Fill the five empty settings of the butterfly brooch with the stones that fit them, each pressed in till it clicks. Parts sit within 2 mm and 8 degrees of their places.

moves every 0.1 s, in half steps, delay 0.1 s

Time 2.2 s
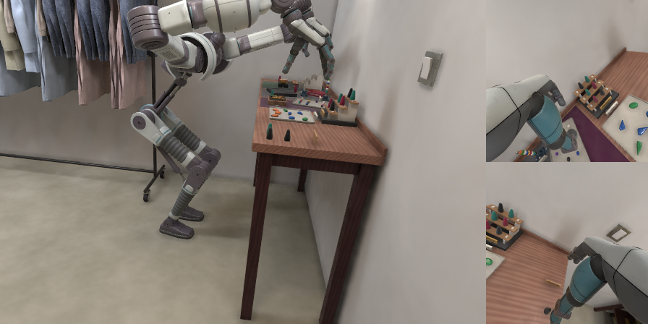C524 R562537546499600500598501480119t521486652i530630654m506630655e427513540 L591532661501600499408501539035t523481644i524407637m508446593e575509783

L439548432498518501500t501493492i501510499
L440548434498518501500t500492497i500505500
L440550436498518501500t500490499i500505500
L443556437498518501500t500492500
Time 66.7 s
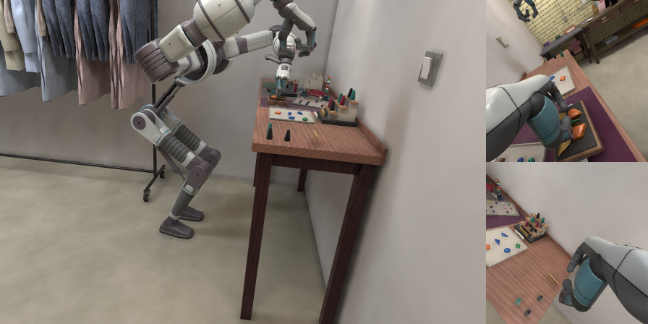C524 R549526537500600500597500523008t524537633i526578635m509554592e436538534 L556588680496600491500509600004t524459633i526424636m509446593e561518823

L501530502
L501534502
L500536500i500501500
Lt500502504
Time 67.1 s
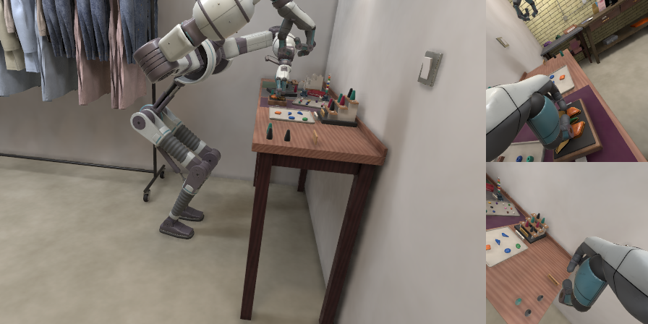C524 R549525537500600500597500523008t524537633i526578635m509554592e436538534 L556589681496600491500509600002t524457630i526423635m509446593e561519823

Li500502501
Lt500503506
hold
Lt501504507i500503501
L502526499t501508508i500499501
L500508500t501509508e499500504
L501496497498502501500t501510509e498498501
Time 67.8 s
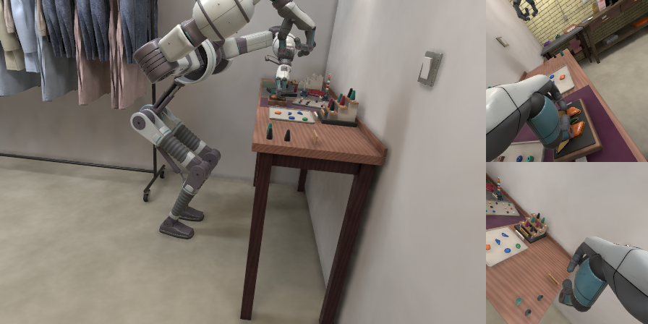C524 R549525537500600500597500523008t524537633i526578635m509554592e435538534 L556589681496600491500509600002t524457631i526423635m509446593e561519823

L503492495t501511508e498494501
L504486492498496501500t501510506
L508476487500486500500t500509503
L514468474500470500500
